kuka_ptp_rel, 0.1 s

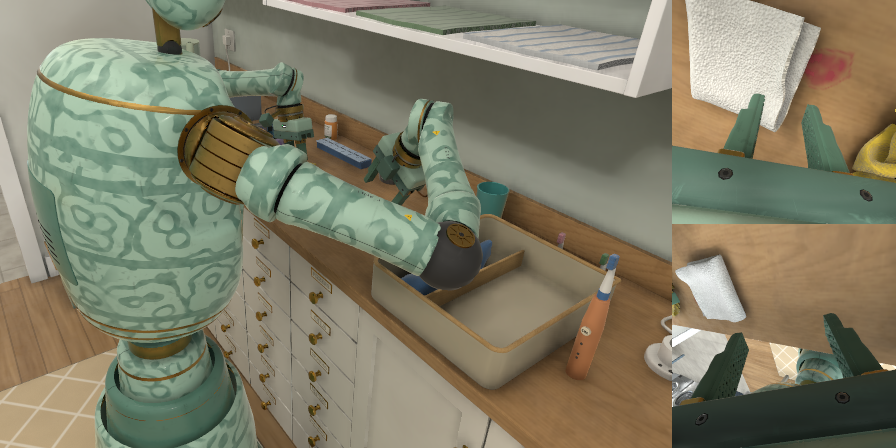R joints 68 51 -51 118 -115 99 28, 439 -145 138, -1 53 -85, 3 -85 -53, 70. L joints 74 51 -66 117 116 -105 98, 447 182 74, 2 -24 -97, -5 97 -24, 36. Torso joints 276. Base. Camera -200 -855 600, 52 70 -49, 81 -58 3

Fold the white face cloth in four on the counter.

L: PTP_REL {A1 0.05, A2 -0.10, A3 -0.20, A4 -0.05, A5 -0.11, A6 -0.07, A7 0.50}
